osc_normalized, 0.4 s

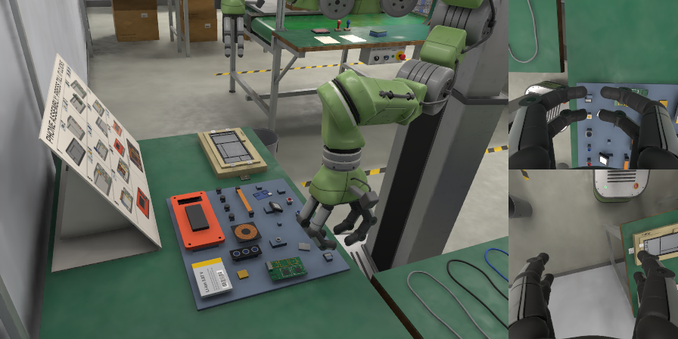R 472 -240 213, 0 0 -100, 0 100 0, 126, tips 18 -74 147, 18 74 147, -18 74 147, -18 -74 147. L 336 456 64, -4 17 -99, 97 23 -1, 16, tips 18 17 131, 18 -16 130, -18 -16 130, -18 16 130. Camera 558 938 537, -12 -83 -54, -99 12 5

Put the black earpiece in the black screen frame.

[0.000, 0.000, 0.000, 0.000, 0.000, 0.000, -1.00, 0.000, 0.000, 0.000, 0.000, 0.000, 0.000, 0.000, 0.000, 0.000, 0.000, 0.000, 0.000, -0.048, -0.048, -0.230, 0.000, 0.000, 0.000, 0.74, 0.000, 0.000, 0.000, 0.000, 0.000, 0.000, 0.000, 0.000, 0.000, 0.000, 0.000, 0.000]
